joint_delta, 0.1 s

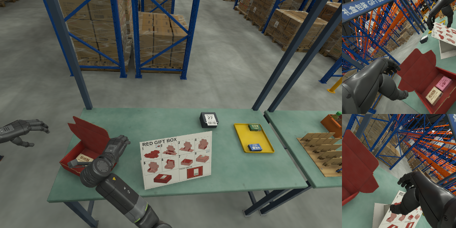R joints 73 46 -45 124 42 -93 47, 503 -192 337, 38 -4 -92, 92 13 37, 65, tips 15 7 124, 21 87 125, 4 87 125, -12 87 121, -27 87 109. L joints 63 37 -22 129 54 -95 27, 449 149 372, 41 -14 -90, -78 45 -42, 65, tips 15 -7 125, 21 -87 126, 4 -87 125, -13 -87 122, -27 -89 109. Torso joints 315. Base. Camera 142 -456 1014, 70 10 -71, 23 -97 9

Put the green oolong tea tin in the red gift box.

R499501500499500501499501t500500500i500500500m500500500r500500500 L501499499499499500500501t500500500m500500500r500500500l500499500 B506463509
